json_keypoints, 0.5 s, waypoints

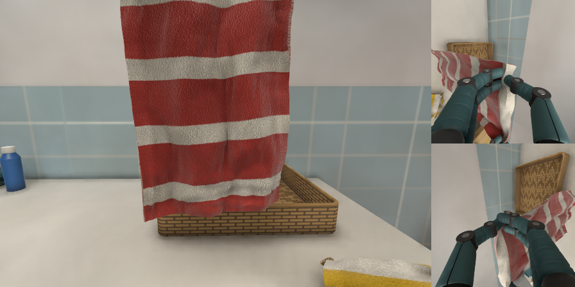R 484 -103 551, 82 0 -57, -57 0 -82, 0, tips 0 -7 143, 12 -2 141, -12 7 144. L 476 110 549, 82 1 -58, 58 0 82, 0, tips 0 8 144, 12 -6 145, -12 -7 145. Base. Head 0 10. Camera 201 -1 295, 99 0 -17, 0 -100 0
{"right": {"points": [385.5, -103.5, 619.1, 490.1, -103.0, 559.5, 478.8, -103.1, 543.0], "thumb": [0.0, -6.6, 142.9], "index": [11.5, -2.3, 140.7], "middle": [-11.5, 7.3, 144.4]}, "left": {"points": [378.5, 109.0, 618.5, 482.2, 110.0, 557.3, 470.6, 110.1, 541.0], "thumb": [0.0, 8.5, 143.6], "index": [11.5, -6.4, 144.5], "middle": [-11.5, -6.9, 144.5]}, "base": [0.0, 0.0, 0.000], "head": [0.000, 0.174]}

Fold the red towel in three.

{"right": {"points": [387.8, -101.9, 620.9, 491.6, -101.7, 560.0, 479.9, -101.8, 543.4], "thumb": [0.0, 12.3, 131.6], "index": [11.5, -7.4, 137.8], "middle": [-11.5, -9.4, 137.3]}, "left": {"points": [378.9, 110.8, 618.0, 482.5, 111.8, 556.8, 471.0, 111.8, 540.5], "thumb": [0.0, -12.8, 131.4], "index": [11.5, 9.0, 136.8], "middle": [-11.5, 8.7, 137.5]}, "base": [3.0, 37.2, 0.002]}
